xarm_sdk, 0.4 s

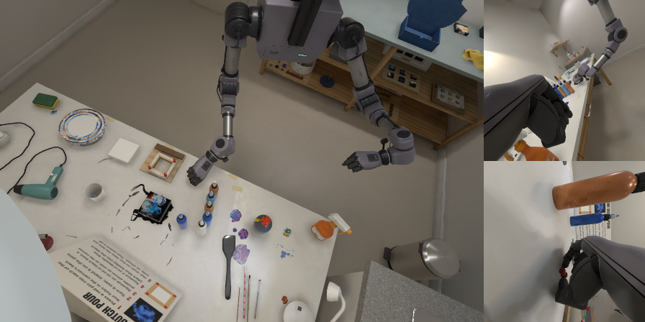R 453 -397 754, -3 -71 -71, 97 -18 14, 9, tips 15 29 108, 22 64 109, 5 43 74, -11 40 66, -27 37 60. L 481 269 977, 2 -42 -91, -3 91 -42, 0, tips 21 -44 80, 20 -45 124, 5 -44 74, -11 -40 66, -27 -38 60. Base. Camera 958 -333 1914, -45 14 -88, 4 99 14
right.set_servo_cartesian([453.0, -397.2, 753.8, 168.6, 44.0, 71.8])
right.set_gripper_position(82)
right.move_thumb(15.4, 29.2, 108.0)
right.move_index(22.4, 63.6, 108.9)
right.move_middle(5.0, 43.4, 74.4)
right.move_ring(-11.3, 40.2, 66.0)
right.move_little(-27.0, 37.4, 59.6)
left.set_servo_cartesian([480.5, 269.5, 976.7, -155.1, 0.2, -177.9])
left.set_gripper_position(0)
left.move_thumb(20.9, -43.9, 80.3)
left.move_index(20.3, -45.5, 123.9)
left.move_middle(5.0, -43.7, 74.1)
left.move_ring(-11.3, -39.7, 66.1)
left.move_little(-27.1, -37.7, 59.6)
base.move(0.0, 0.0, 0.0)

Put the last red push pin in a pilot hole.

right.set_servo_cartesian([452.8, -397.3, 753.6, 168.6, 44.0, 71.8])
right.set_gripper_position(21)
right.move_thumb(15.2, 33.6, 108.5)
right.move_index(21.4, 58.2, 109.7)
right.move_middle(5.0, 42.7, 74.1)
right.move_ring(-11.5, 40.4, 65.2)
right.move_little(-27.1, 36.7, 59.3)
left.set_servo_cartesian([480.5, 269.5, 976.8, -155.1, 0.2, -177.9])
left.move_thumb(21.0, -44.2, 80.0)
left.move_index(20.0, -46.8, 124.9)
left.move_middle(5.0, -43.7, 74.0)
left.move_ring(-11.2, -39.7, 66.1)
left.move_little(-26.8, -37.7, 59.8)
base.move(-0.1, -0.2, 0.0)
